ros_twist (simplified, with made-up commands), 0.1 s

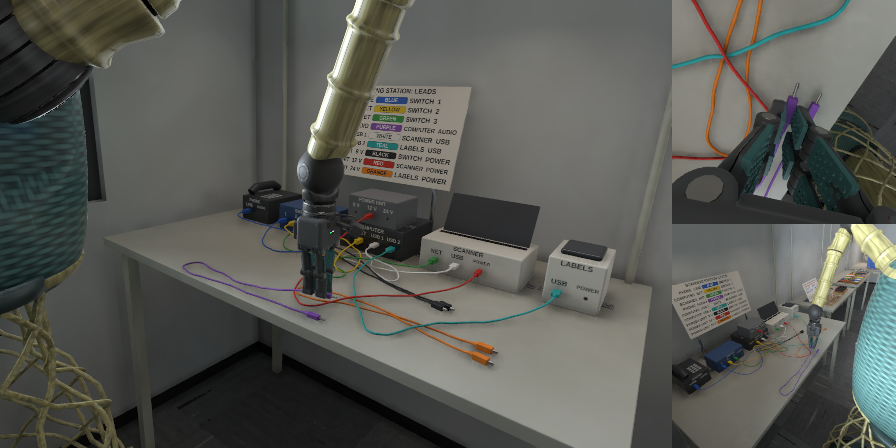R 514 -267 835, 1 0 -100, -97 -24 -1, 9. Base. Camera -68 -806 1188, 73 62 -27, 66 -75 4

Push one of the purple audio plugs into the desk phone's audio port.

twist: {linear: {x: 0.015, y: 0.041, z: 0.167}, angular: {x: 0.01, y: 0.00, z: 0.13}}
gripper: {position: 0.000}
cmd_vel: {linear: {x: 0.000, y: 0.000}, angular: {z: 0.00}}
